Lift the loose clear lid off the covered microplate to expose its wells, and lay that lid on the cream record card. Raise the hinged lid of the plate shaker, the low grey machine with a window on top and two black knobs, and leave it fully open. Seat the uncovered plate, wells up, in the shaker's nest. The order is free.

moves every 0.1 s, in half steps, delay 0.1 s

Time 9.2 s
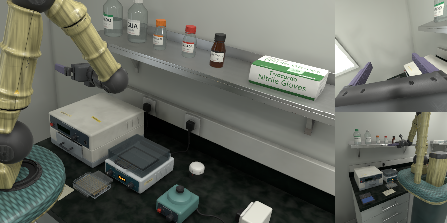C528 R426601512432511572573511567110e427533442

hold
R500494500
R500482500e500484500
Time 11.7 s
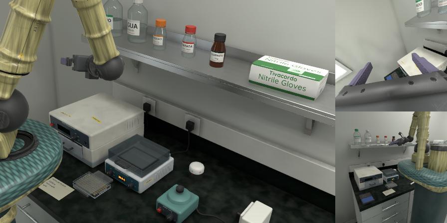C528 R433601515448527581585520549110e438514445

R550594525472528497500
R543590522474528494500
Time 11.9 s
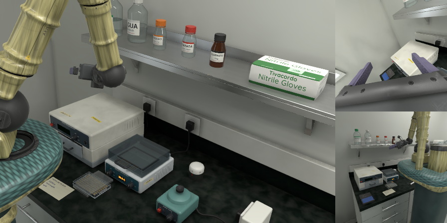C528 R440614519459538583591524534110e448519449

R538588521474528494500
R532586521472528497500
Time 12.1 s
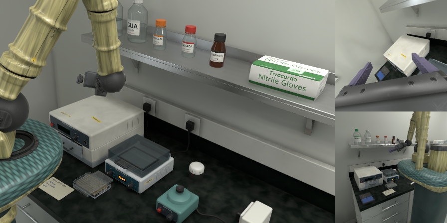C528 R444624521468546583594525522110e452522454

R526584522472528497500
R520584522472528497500
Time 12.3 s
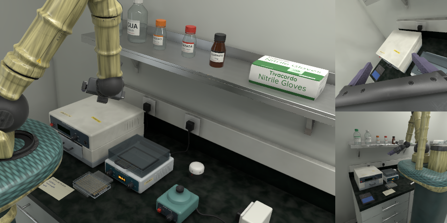C528 R447631523475553581596526513110e454524456

R513584519474528496500
R504584516474528494500
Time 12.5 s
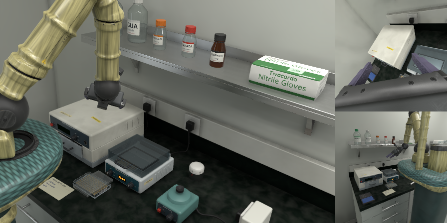C528 R449641526484561578597526500110e456527463

R499586511472528495500
R491584504474526496500
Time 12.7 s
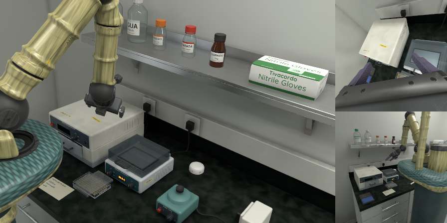C528 R449650527493569572596523488110e457532472

R485582500474526496500
R483568492478524495500
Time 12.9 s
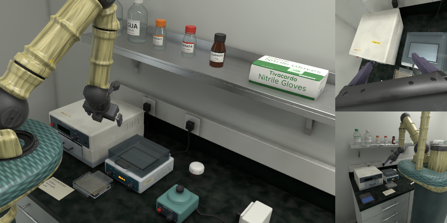C528 R448660528500575566595521476110e455537482

R484556487483520496500
R486552485485516498500e438536580
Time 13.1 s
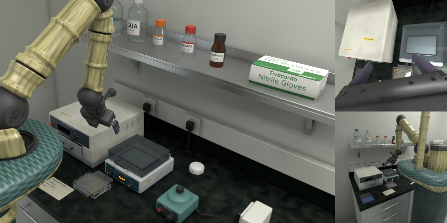C528 R446667527506580559593517467110e451541491

R487550483485516498500e400540596
R482552478485516498500e379552601
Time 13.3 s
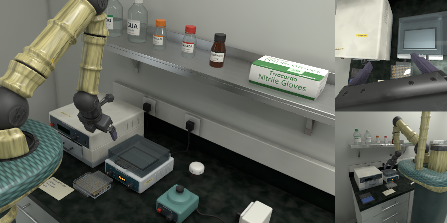C528 R445673525510583554591515461110e445545500

R480556472484516496500e369568595
R480562464483518496500e361586585
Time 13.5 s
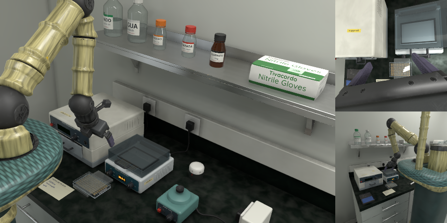C528 R442681522514587547588511453110e426555516

R479572450483520496500e345612581
R477580442483520496500e337638566
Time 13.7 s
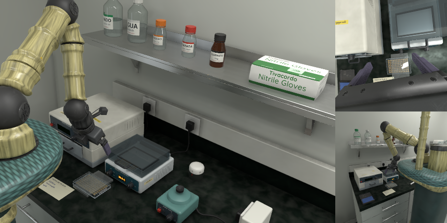C528 R440686518517589542585508448110e418560520

R478580439484518496500e345654541
R484574446489514497500e368650517
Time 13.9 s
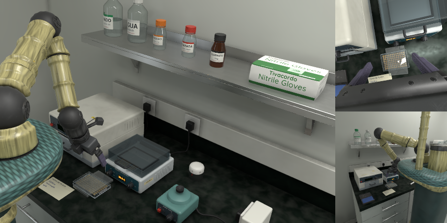C528 R438696512521592534581503441110e401575527

R494558468493506498500e416612501
R501542487e454572497
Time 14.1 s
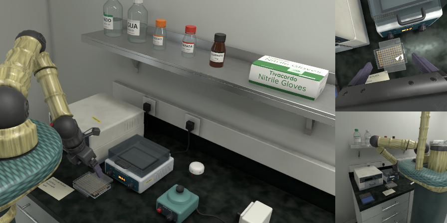C528 R436705506524593530578500438110e383597530

R501522498e483534498
R500508500e492510500
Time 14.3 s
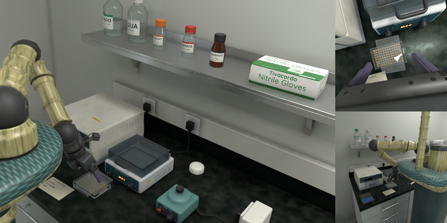C528 R436707506524593529578500438110e381601529

Re496504499
hold
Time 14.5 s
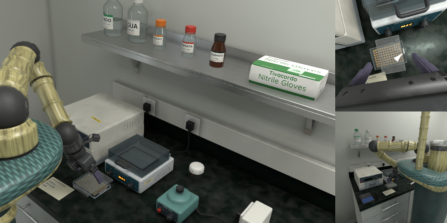C528 R436708506524593529578500438110e380602529

hold
R503518505497500503500
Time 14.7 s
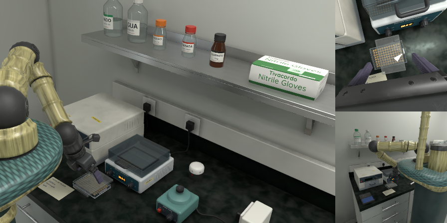C528 R436708506524593529578500438110e380602529

R505536511491500506500
R508544515491500506500
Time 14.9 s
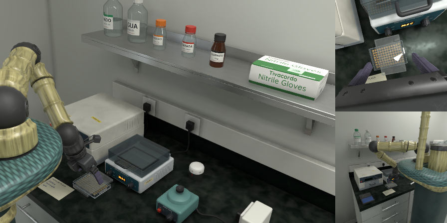C528 R437711506522594528578500438110e381602529

R508542515495500505500
R505534511
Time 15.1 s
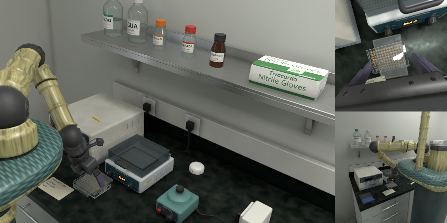C528 R438715508520595525579500438110e384604530

R504522507
R503510505
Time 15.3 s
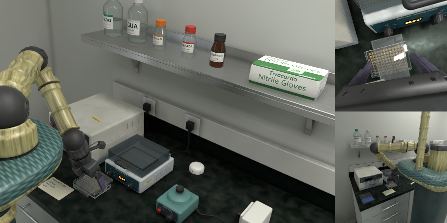C528 R438719509519595524579500438110e386606530

hold
R500500500
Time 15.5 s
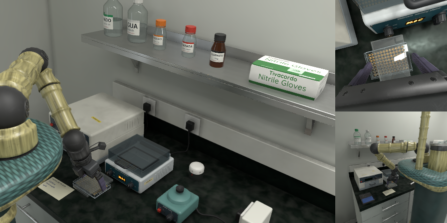C528 R439720510519595524578500438110e387607530

hold
R500500498500500500471
hold
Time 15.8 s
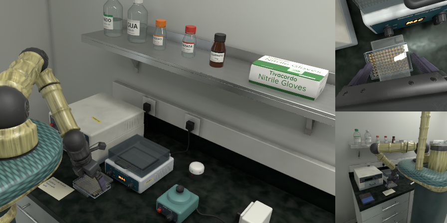C528 R438720510519595525578500438110e387607530

hold
hold
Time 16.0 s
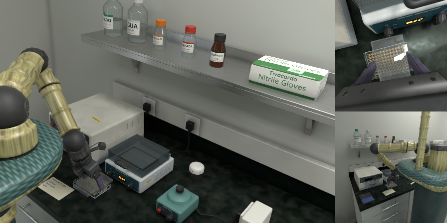C528 R439720510519595524578500438086e387607530

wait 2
R494480493
R484460487500496500500
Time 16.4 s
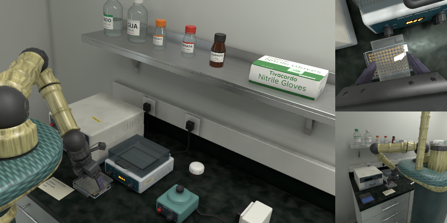C528 R439720510519595524578500438086e387607530

R461450483500484500500
R436452483500472500500e430476483
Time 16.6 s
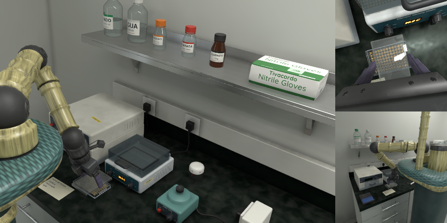C528 R436714508519595525580500440086e383602530

R423468489500464500500e415492476
R418486494500462500500e415500472
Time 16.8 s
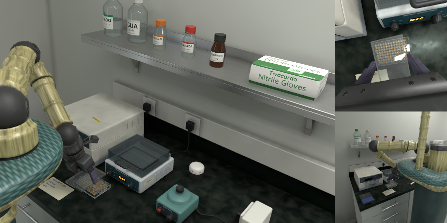C528 R430710507516595527585500447086e378601529

R418498496500462500500e415506468
R419506498500462500500e416512462
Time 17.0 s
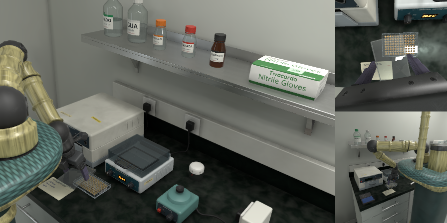C528 R421708506513595529592500460086e368601526

R425526498498464500500e425528463
R435548498500466502500e436548467
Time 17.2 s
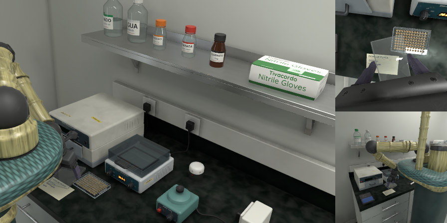C528 R410710505507595530597500477086e355604519

R461554500500476502500e453560471
R484550500500486500500e463564470
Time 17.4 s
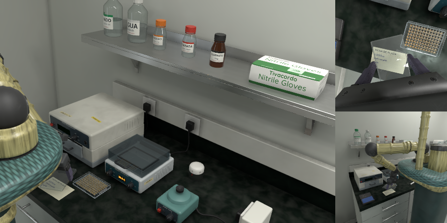C528 R405714505504595531599500487086e352607517

R496536501e475550475
R500524500e482538480
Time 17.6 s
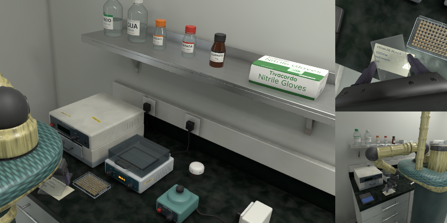C528 R403720505502595531600500493086e348614514

R500512500500500500500e486520487
Re497506497
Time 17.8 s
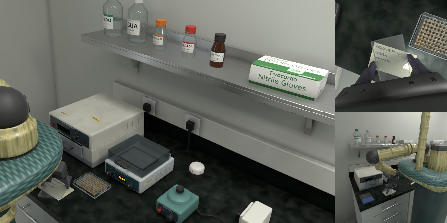C528 R403723505502595531600500493086e345619511

hold
hold
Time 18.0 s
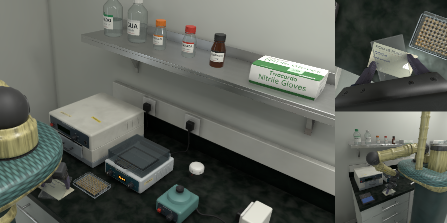C528 R403723505502595531600500493086e345619511

R500498500500500500520
hold
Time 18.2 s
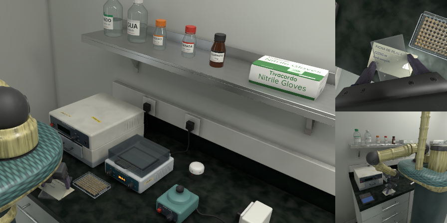C528 R403723505502595531600500493086e345619512

hold
hold
